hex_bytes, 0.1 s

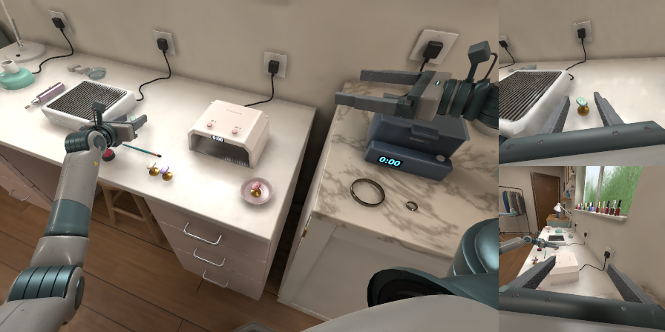R 241 313 502, -76 25 60, 63 5 77, 128. L -390 558 681, 5 41 91, 100 0 -6, 60. Camera 591, 1 76 64, 100 -1 0

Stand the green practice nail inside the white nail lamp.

8008007FF800800800000800801800800800800888
